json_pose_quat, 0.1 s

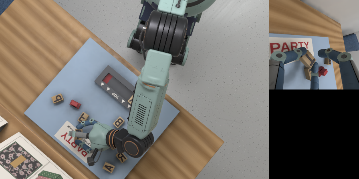R 596 -154 78, 18 -80 -57, -79 -47 40, 32, tips 0 -28 146, 16 9 144, -21 15 146. Base. Camera 533 34 1386, -11 -4 -99, -33 95 0
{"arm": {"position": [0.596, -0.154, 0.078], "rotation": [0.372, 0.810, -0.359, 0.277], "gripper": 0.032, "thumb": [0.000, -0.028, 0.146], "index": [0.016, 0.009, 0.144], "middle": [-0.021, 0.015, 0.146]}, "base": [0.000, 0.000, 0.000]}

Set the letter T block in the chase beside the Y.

{"arm": {"position": [0.585, -0.146, 0.083], "rotation": [0.348, 0.837, -0.292, 0.305], "gripper": 0.017, "thumb": [0.000, -0.022, 0.145], "index": [0.016, 0.009, 0.143], "middle": [-0.017, 0.007, 0.144]}}
